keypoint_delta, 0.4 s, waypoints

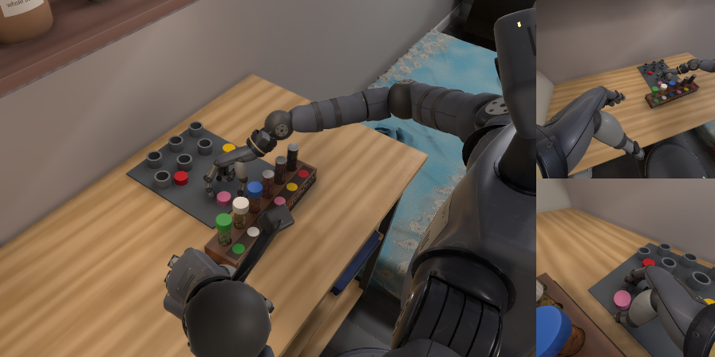R -64 879 805, -12 84 -53, -97 0 22, 48, tips 14 15 125, 24 78 126, 7 78 126, -10 40 66, -21 39 60. L -23 544 340, 36 86 37, 81 -8 -58, 96, tips 15 12 123, 21 -106 124, 4 -106 125, -13 -107 122, -28 -104 102. Base. Camera 907, 4 71 70, 100 -5 0

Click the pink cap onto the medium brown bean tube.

R501501500485500504515500498t500508500i500491500m500491500r500499500l500500500 L499500499501499501501500501 B500500500
